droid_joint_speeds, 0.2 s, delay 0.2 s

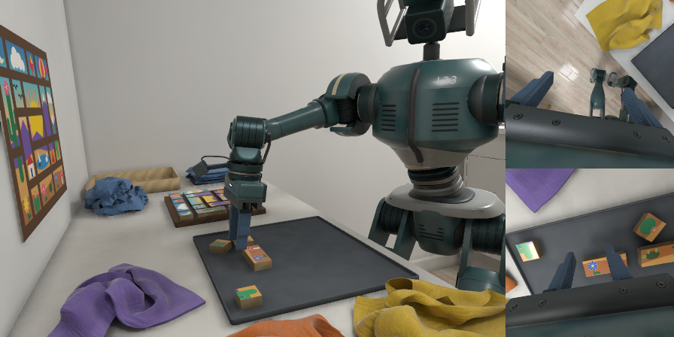R joints 74 32 -71 83 -114 97 76, 558 -189 70, 14 -8 -99, -50 -87 0, 47. L joints 135 58 -110 106 -62 103 -133, 394 282 295, 0 0 -100, 0 -100 0, 110. Torso joints 331. Base. Camera 1042 314 338, -72 -67 -18, -67 74 -6

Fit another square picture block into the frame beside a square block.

[0.11, -0.72, -0.11, -1.02, -0.16, -0.28, -0.20, 0.57, 0.00, 0.00, 0.00, 0.00, 0.00, 0.00, 0.00, 0.00, 0.000, 0.000, 0.000, 0.00]
